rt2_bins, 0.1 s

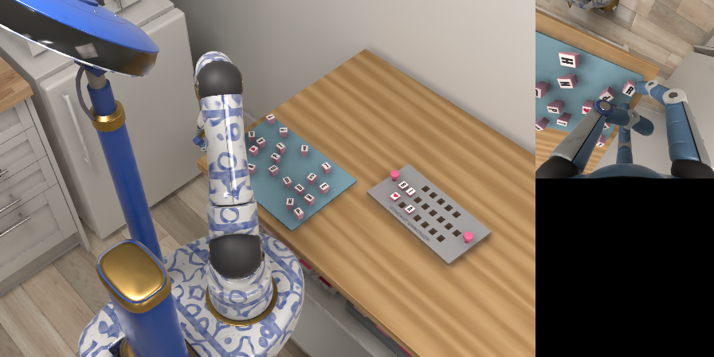R 330 419 58, 0 -1 -100, 11 99 -1, 36, tips 0 29 102, 22 12 147, -21 12 147. Base. Camera -415 -717 1513, 40 50 -76, 75 -66 -5

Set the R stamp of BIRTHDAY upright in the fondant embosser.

0 127 127 127 128 128 128 190 128 128 128 128 128 128 128 128 128 128 128 128
